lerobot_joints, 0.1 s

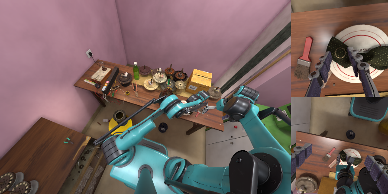R joints 21 6 121 0 90 -21, 420 -328 297, 0 0 -100, 0 100 0, 116. L joints -39 72 125 0 90 46, 575 -269 35, 0 0 -100, -12 99 0, 40. Torso joints 205. Camera 41 19 918, 51 18 -84, 32 -95 0
{"right_j1.pos": 20.9, "right_j2.pos": 5.5, "right_j3.pos": 121.1, "right_j4.pos": 0.0, "right_j5.pos": 89.9, "right_j6.pos": -20.9, "right_grip.pos": 100, "left_j1.pos": -39.5, "left_j2.pos": 71.7, "left_j3.pos": 125.4, "left_j4.pos": -0.1, "left_j5.pos": 89.9, "left_j6.pos": 46.3, "left_grip.pos": 34, "t1.pos": 205.0}

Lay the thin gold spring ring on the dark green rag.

{"right_j1.pos": 20.9, "right_j2.pos": 5.5, "right_j3.pos": 121.1, "right_j4.pos": 0.0, "right_j5.pos": 89.9, "right_j6.pos": -20.9, "right_grip.pos": 100, "left_j1.pos": -39.5, "left_j2.pos": 70.0, "left_j3.pos": 124.5, "left_j4.pos": -0.1, "left_j5.pos": 89.9, "left_j6.pos": 46.4, "left_grip.pos": 34, "t1.pos": 205.0}
